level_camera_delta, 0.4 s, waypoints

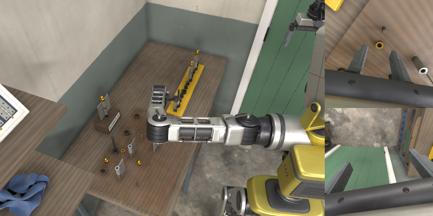R 553 605 852, 0 100 0, -99 0 11, 110. L -11 1020 789, 0 100 0, 13 0 -99, 44. Base. Camera 1082, 0 76 65, 100 0 0

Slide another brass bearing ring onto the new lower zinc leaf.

R500500500 L500539499500499501500 B500500500
